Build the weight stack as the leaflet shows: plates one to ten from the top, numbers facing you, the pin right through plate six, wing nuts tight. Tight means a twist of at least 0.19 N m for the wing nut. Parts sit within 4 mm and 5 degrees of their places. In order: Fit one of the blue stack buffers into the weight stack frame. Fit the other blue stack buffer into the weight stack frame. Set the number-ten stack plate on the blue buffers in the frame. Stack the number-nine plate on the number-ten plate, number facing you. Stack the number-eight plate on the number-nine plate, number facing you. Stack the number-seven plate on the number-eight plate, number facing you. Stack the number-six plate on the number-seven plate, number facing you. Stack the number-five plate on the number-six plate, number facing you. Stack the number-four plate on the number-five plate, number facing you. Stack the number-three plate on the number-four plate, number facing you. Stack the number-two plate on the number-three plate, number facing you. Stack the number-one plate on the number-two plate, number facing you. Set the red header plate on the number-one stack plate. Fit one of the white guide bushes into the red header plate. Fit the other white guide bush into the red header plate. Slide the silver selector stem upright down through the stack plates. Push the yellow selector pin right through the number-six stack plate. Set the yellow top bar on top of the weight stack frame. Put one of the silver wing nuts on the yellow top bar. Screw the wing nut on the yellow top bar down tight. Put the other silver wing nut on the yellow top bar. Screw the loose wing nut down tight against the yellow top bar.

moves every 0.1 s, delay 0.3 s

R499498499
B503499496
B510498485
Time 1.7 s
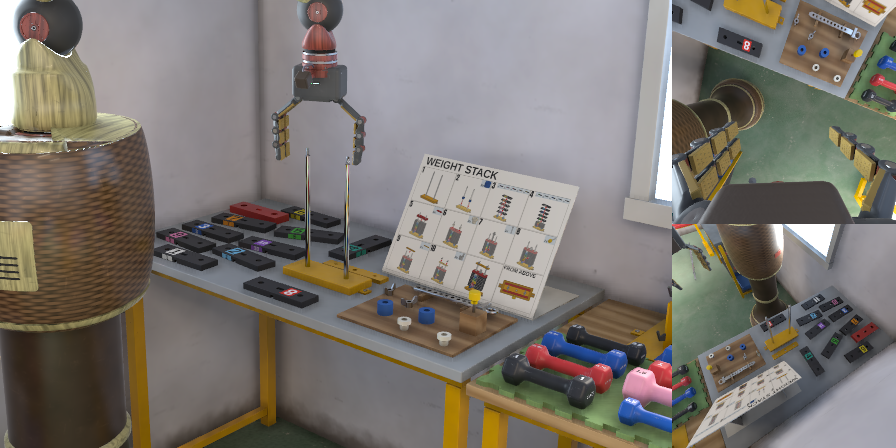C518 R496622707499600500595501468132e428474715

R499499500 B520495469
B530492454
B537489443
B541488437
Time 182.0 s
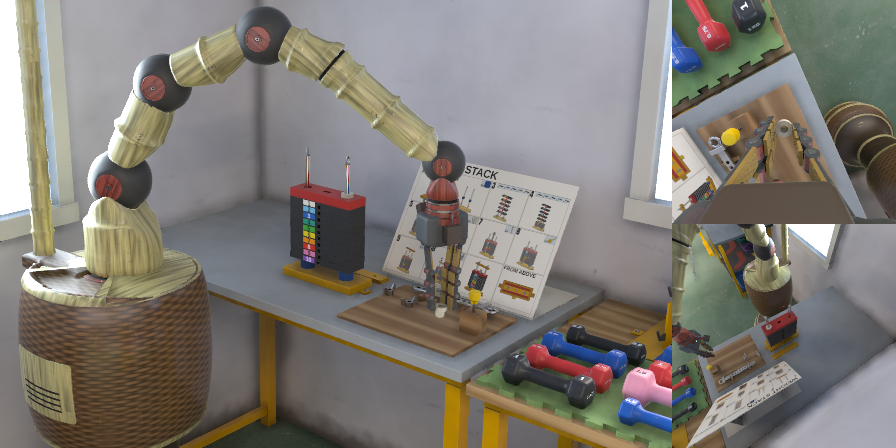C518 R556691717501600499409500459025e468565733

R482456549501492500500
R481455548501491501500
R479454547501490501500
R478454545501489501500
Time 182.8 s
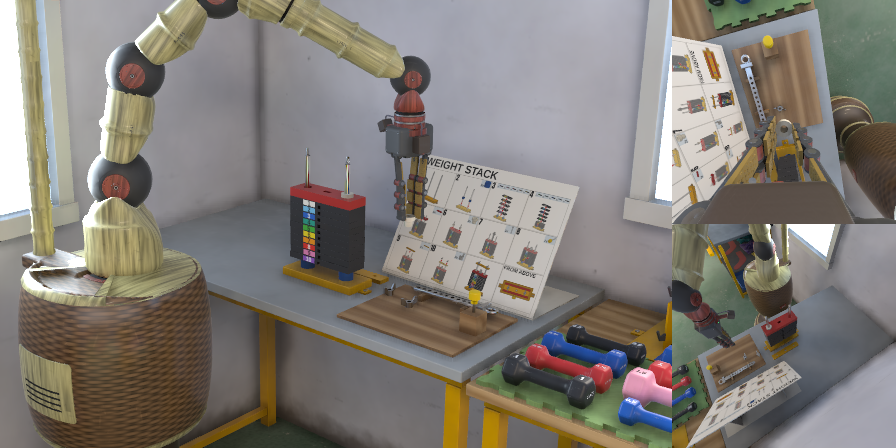C518 R541657756501600500421500438025e444546749

R468455540501485500500
R463461541500487501500
R459467542500489501500
R454476543501492501500
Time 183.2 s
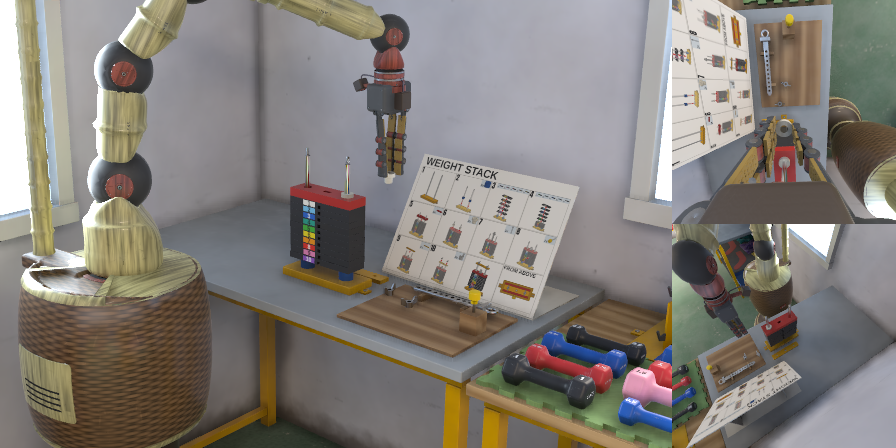C518 R531638773501600500435500424025e432540753

R451482543501494501500
R448489542501495501500
R449494541
R456501535501498501500
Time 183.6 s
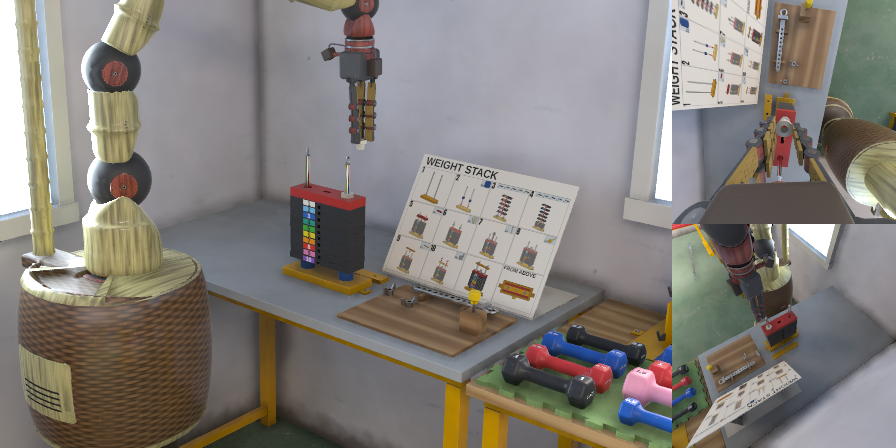C518 R516625790501600499447500415025e418535754

R466507528501498501500
R480515516
R491518506
R498513500
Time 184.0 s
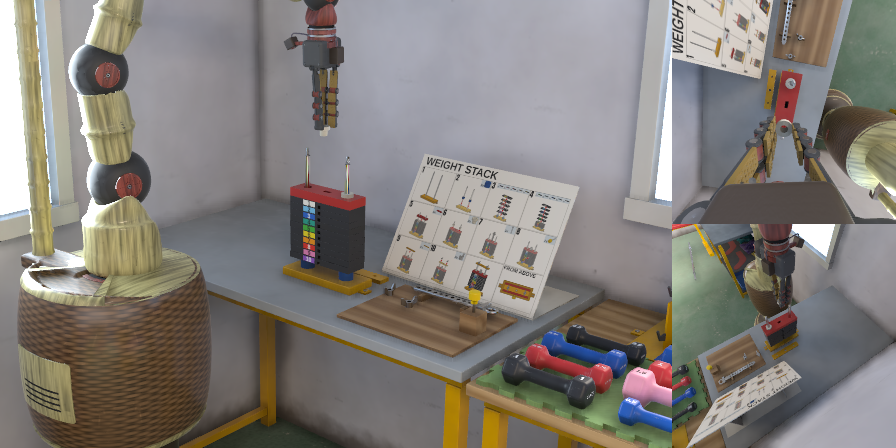C518 R496623806502600499452500412025e407533753

R500504499
hold
hold
hold
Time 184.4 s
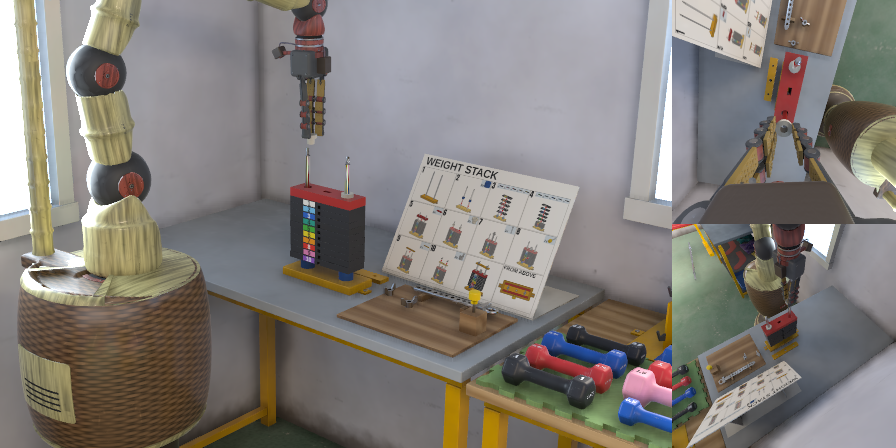C518 R491629811500600500453500412025e407534753

hold
R500499499
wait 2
R497501499
R494504500
R494507501
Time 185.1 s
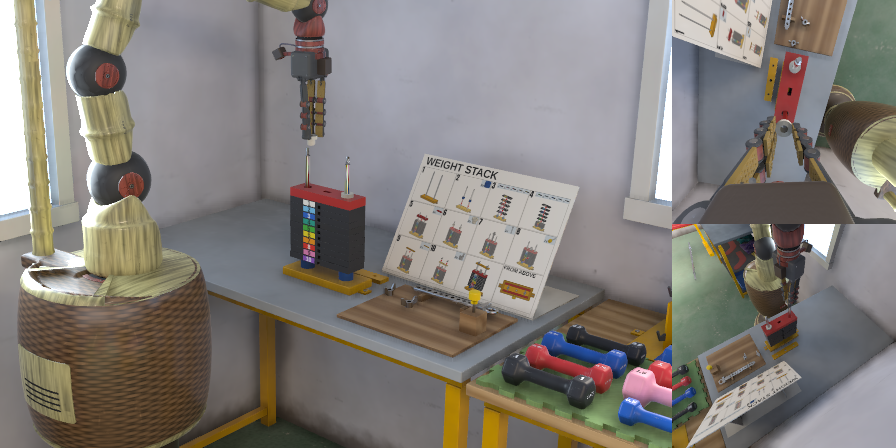C518 R491630811501600500453500412025e407534754

R496510500
R498512499
R499514499
R500517499
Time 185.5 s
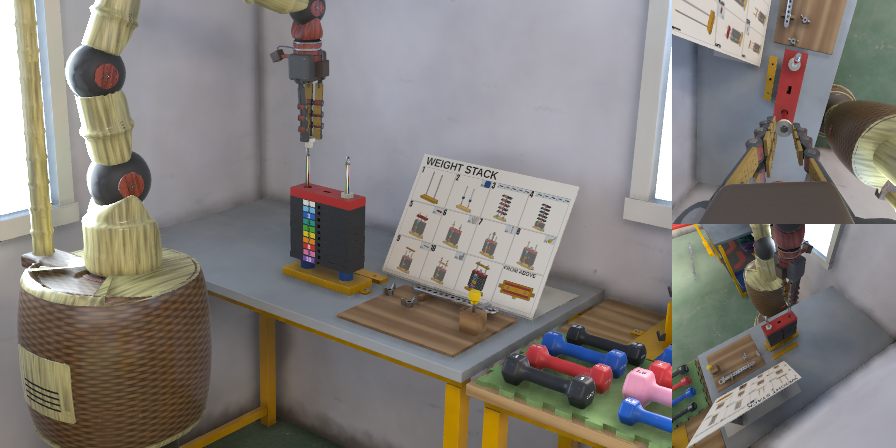C518 R489631811501600500453501412025e406534753

R499523499
R499540499
R499555500
R500543498
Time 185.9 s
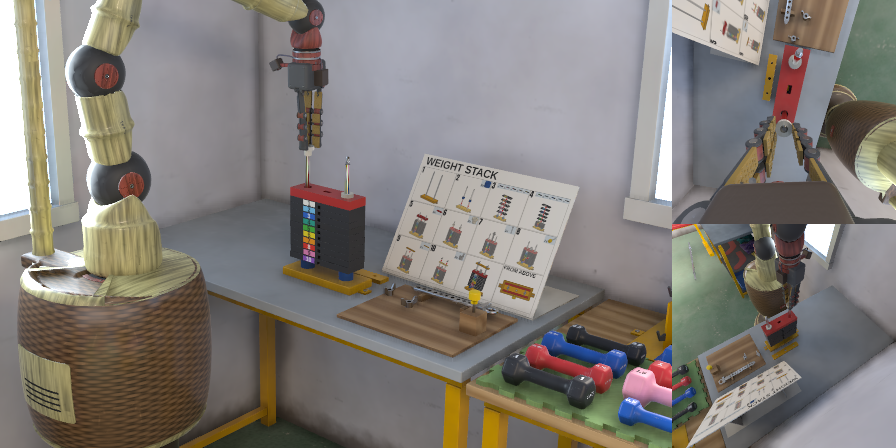C518 R489636811501600500453501412025e407534754

R500529497
R499517498
R500512498
hold
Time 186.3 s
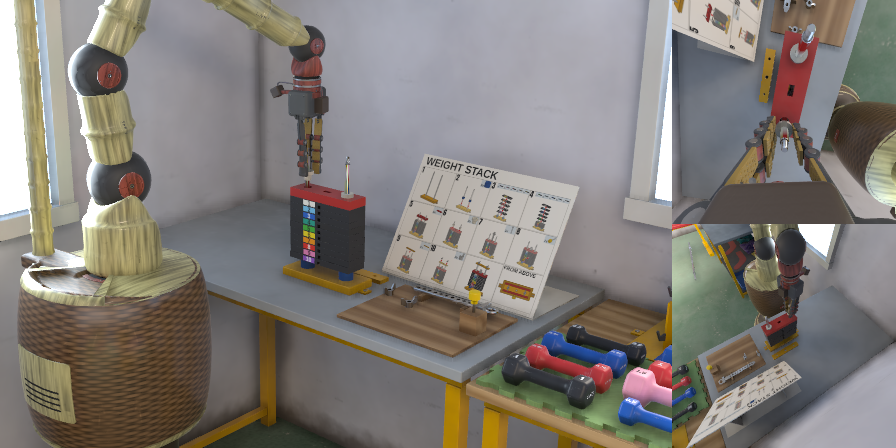C518 R489653811500600500453500412025e412537758

hold
R500506499
hold
R500505498500500501510
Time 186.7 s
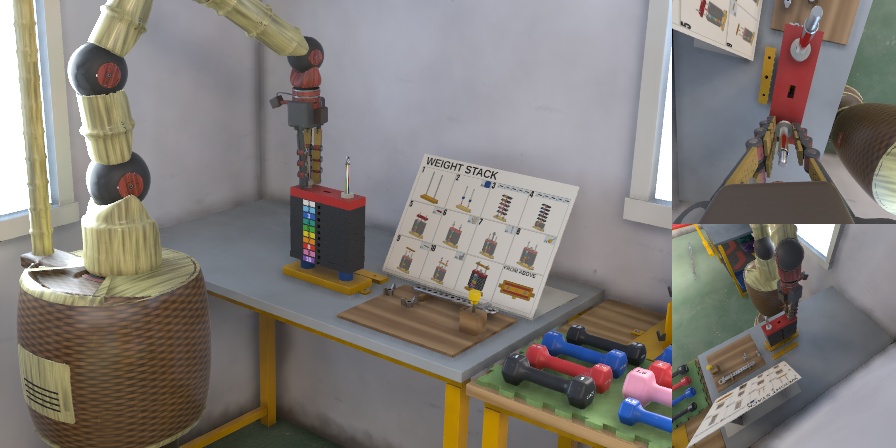C518 R489657811501600501453501412025e413537758

R500502498500500501509
R500499498
R500498498
hold
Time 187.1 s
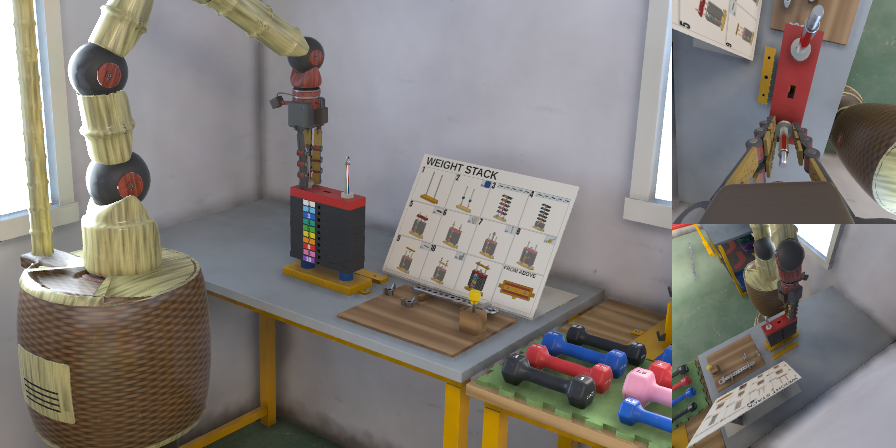C518 R489657811501600500453501412025e414538759

hold
R498498499
hold
hold
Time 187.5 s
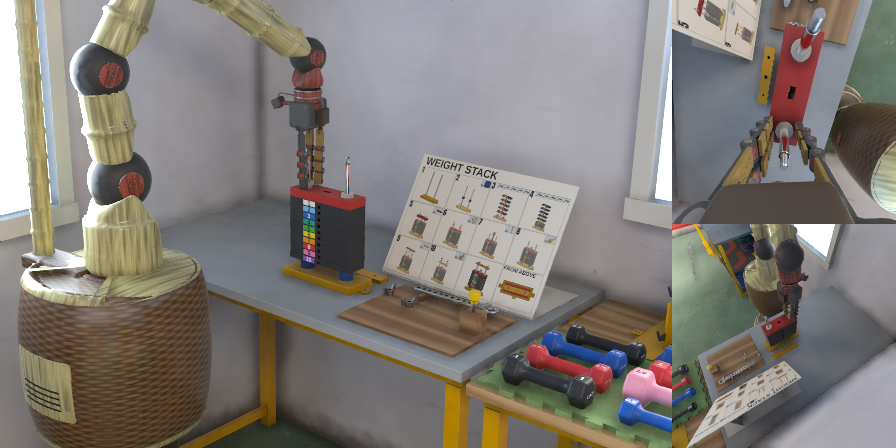C518 R490657811500600500453500412034e414538759

hold
hold
R500492499
R500487499
R499489499
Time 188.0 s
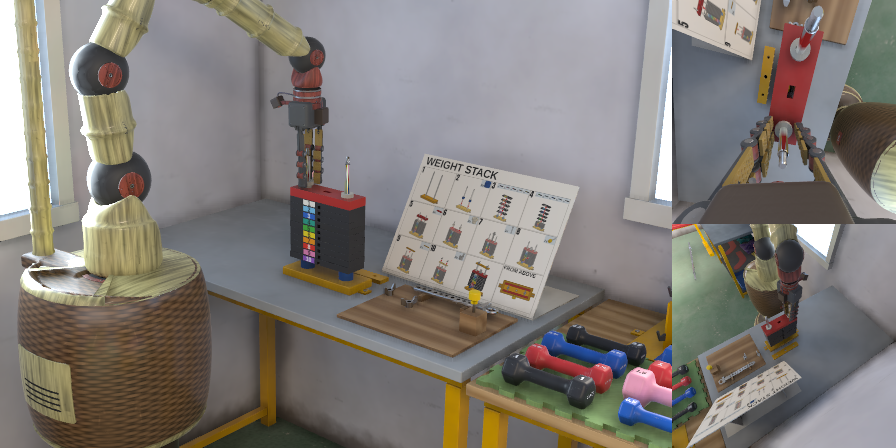C518 R489657811500600500453500412034e414538758

hold
hold
hold
R500498499500500500481
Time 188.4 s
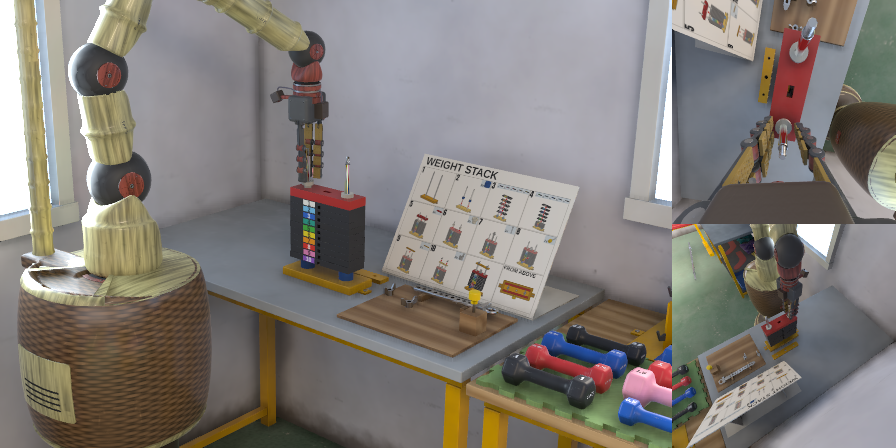C518 R489654811500600500453500412034e412537758

R500498499
hold
hold
hold
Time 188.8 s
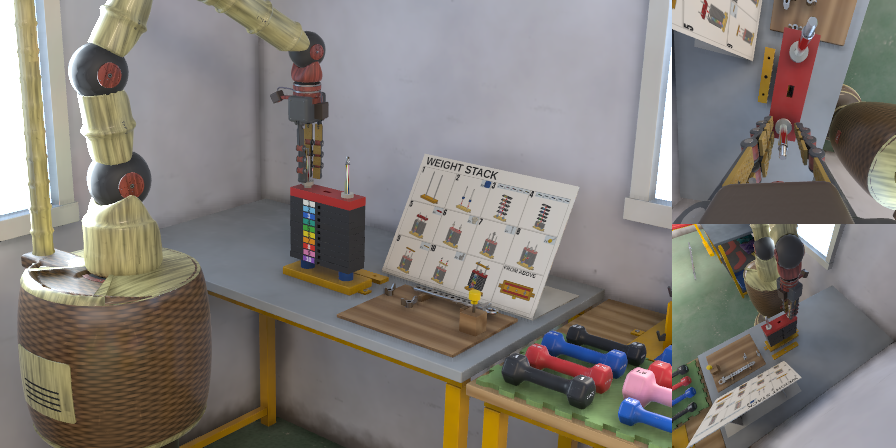C518 R489654811500600500453500412034e412537758

hold
R499499499
R499503499
R499507499
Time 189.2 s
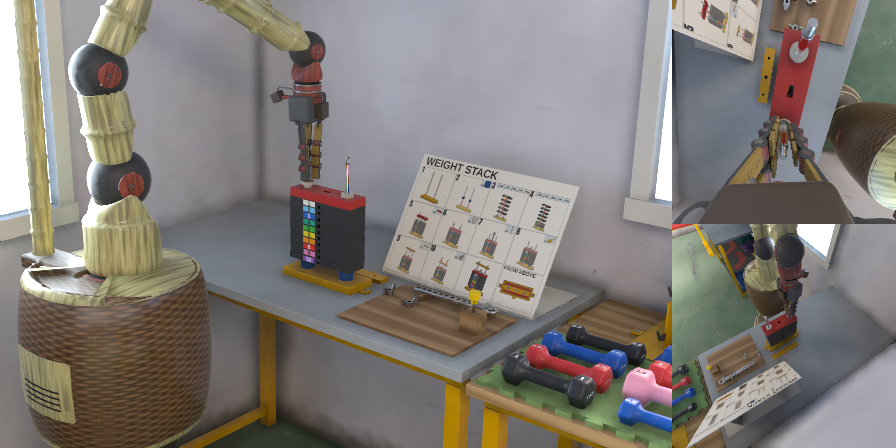C518 R489654811500600500453500412015e413537758

R500510499
R500513499
R500518499
R500519499
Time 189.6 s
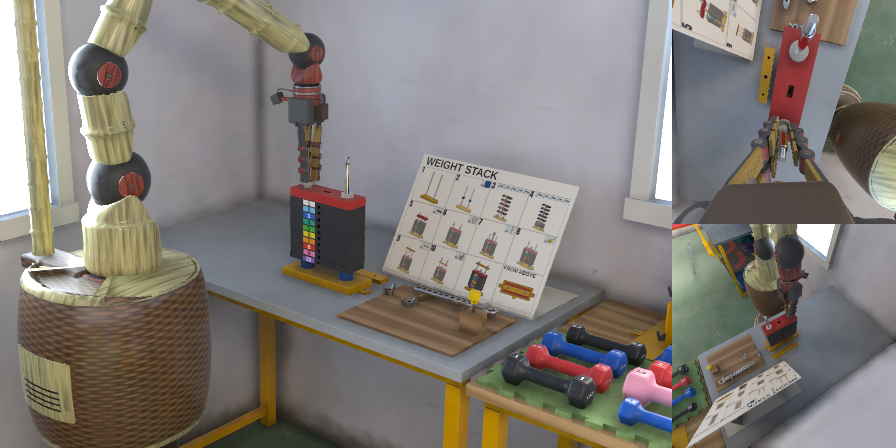C518 R489655811500600500453500412015e413537758

R500517499
hold
R500515499
hold
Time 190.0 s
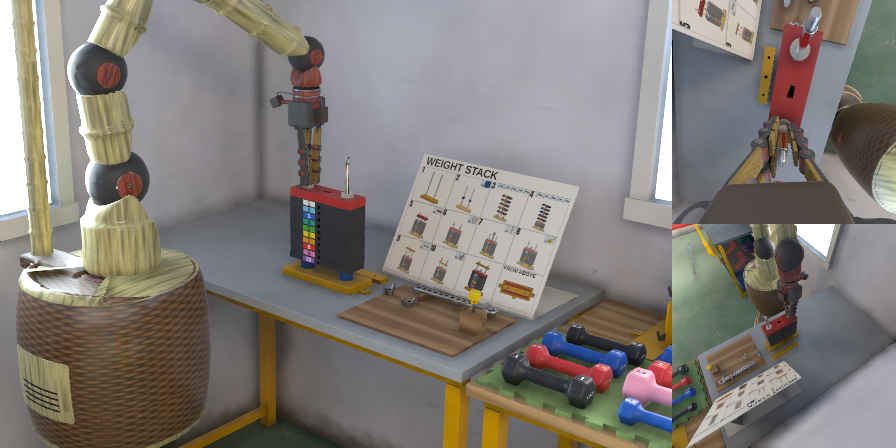C518 R489657811500600501453501412015e414538759

R500514499499500500527
R500507499
R500501499
R500500499
hold
R499500498
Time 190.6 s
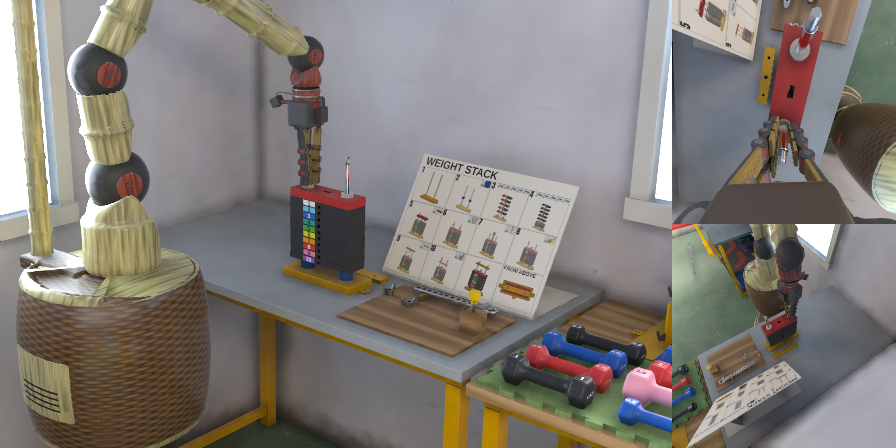C518 R489657811500600500453500412015e414538759

hold
hold
hold
hold
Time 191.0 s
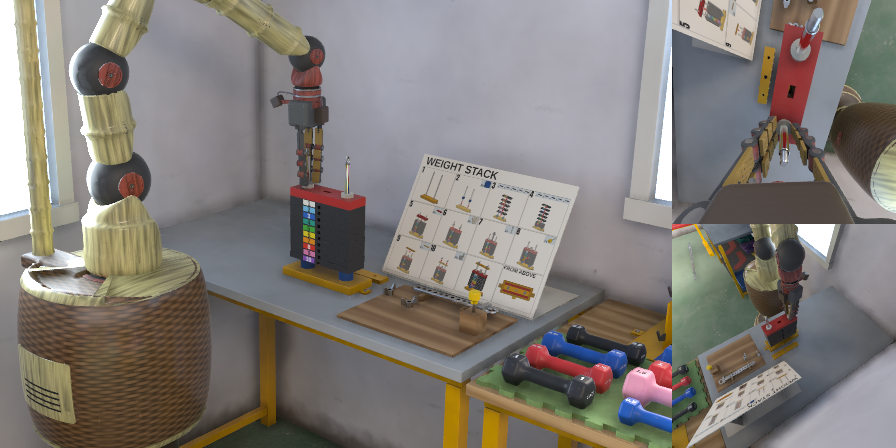C518 R489657811500600500453500412037e414538759

hold
R503489497500500500508
R508481494
R521479489
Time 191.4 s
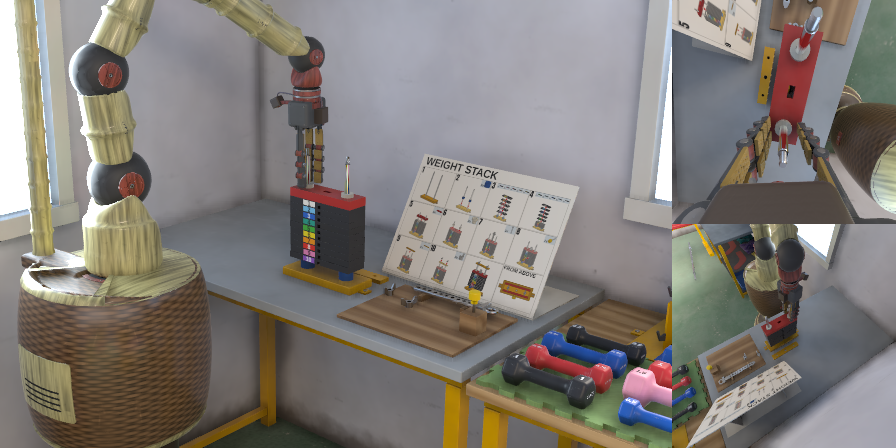C518 R489657811500600500453500412042e413537758

R534484485
R546489494501500501500
R551494506501501502500
R555502509501502502500
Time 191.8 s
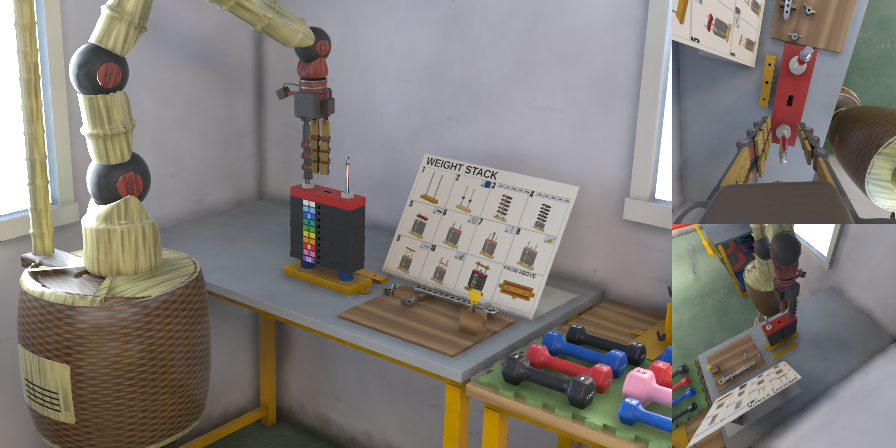C518 R495651808500600500453500412043e413537758

R557508502501503502500
R555514487501502502500
R553519475502502502500
R550523468502502502500
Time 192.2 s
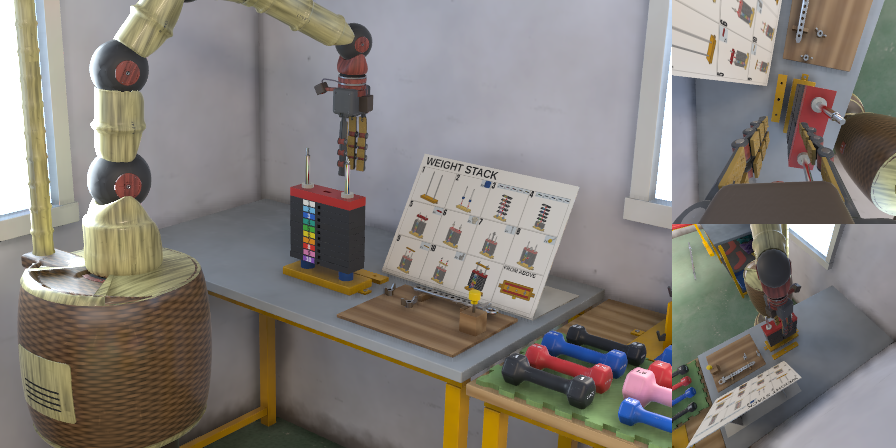C518 R516650809497600501451500413050e429541763

R550523467502503501500
R548524465502503502500
R546524463502503502500
R543526460502504503500
